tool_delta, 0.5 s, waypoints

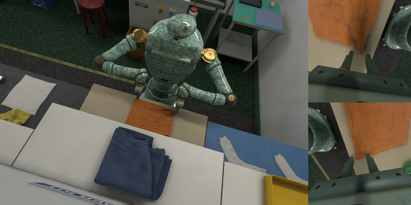R -2 1139 637, -7 96 -26, -25 -27 -93, 37. L 292 1142 543, -6 97 -24, 26 25 93, 37. Base. Camera 1198, 9 89 46, 99 -10 0

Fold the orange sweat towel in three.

R501509477513500500503 L500491477488500500503 B500500500
